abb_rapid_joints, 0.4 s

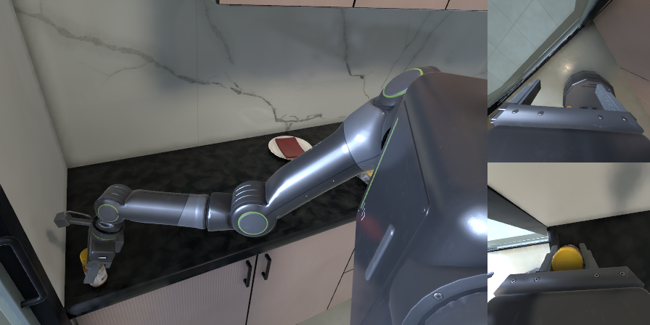R joints 44 -11 48 6 -67 -26, 672 2 874, 32 28 -91, 66 -76 0, 42. L joints 5 1 85 1 -90 1, 425 235 753, 0 0 -100, 0 -100 0, 110. Torso joints 828. Camera 227 294 1512, 24 -78 -57, -94 -34 8
T_ROB_R: MoveAbsJ [43.6,-10.8,47.8,6.4,-67.0,-26.0], vmax, fine, tool0;
T_ROB_R: g_MoveTo 41.5;
T_ROB_L: MoveAbsJ [5.1,1.0,85.5,1.0,-90.3,1.2], vmax, fine, tool0;
T_ROB_L: g_MoveTo 110.0;
Set_torso [828.2];

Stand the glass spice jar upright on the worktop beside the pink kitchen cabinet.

T_ROB_R: MoveAbsJ [34.0,-7.7,70.0,8.1,-81.0,-29.3], vmax, fine, tool0;
T_ROB_R: g_MoveTo 31.5;
T_ROB_L: MoveAbsJ [5.1,0.9,85.6,0.9,-90.4,1.2], vmax, fine, tool0;
